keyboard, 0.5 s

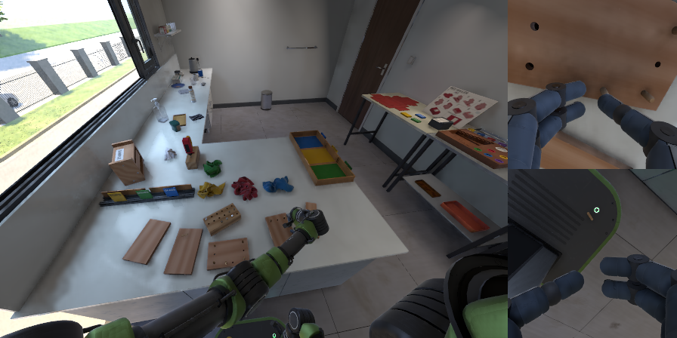R 133 1068 19, 0 100 0, 65 0 76, 14, tips 0 -16 129, 12 15 131, -12 15 130. L 193 798 423, -6 99 14, -43 -15 89, 11, tips 0 14 144, 12 -15 146, -12 -14 146. Base. Head -6 43. Camera 1666, 0 68 73, 100 0 0

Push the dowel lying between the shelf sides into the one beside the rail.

R> d1 w1 L> d4 r51 w5 k1 e1 z5 thumb 0 1 0
